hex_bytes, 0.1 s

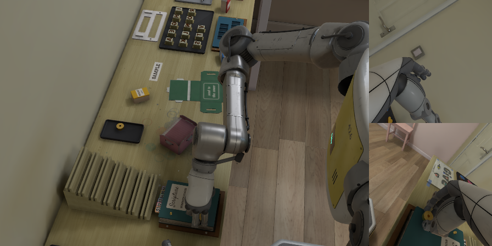R 62 1127 634, 2 100 0, -27 0 -96, 16, tips 16 35 134, 26 68 136, 7 66 135, -11 47 60. L -67 806 351, -67 -12 73, 74 2 68, 104, tips 9 10 133, 25 -112 135, 6 -113 135, -11 -113 131. Base. Camera 1176, 1 76 65, 100 -1 0

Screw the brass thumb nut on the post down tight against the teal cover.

804804800801803A73FE77FA7E180D800800800807816802800800800800800800800800800000800800800800800800800800800800800800800800800
